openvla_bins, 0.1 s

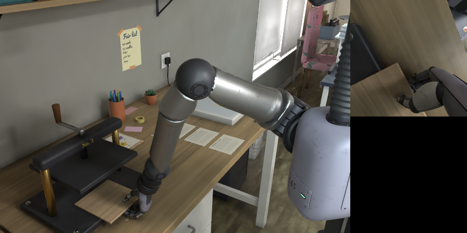R -147 265 1017, -83 28 49, 43 87 23, 11, tips 14 31 104, 20 55 107, 2 54 106, -10 57 102. Camera 1564, -1 -90 -43

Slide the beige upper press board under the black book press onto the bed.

133 128 125 127 129 129 122 127 121 128 127 130 128 129 132 129 128 134 128
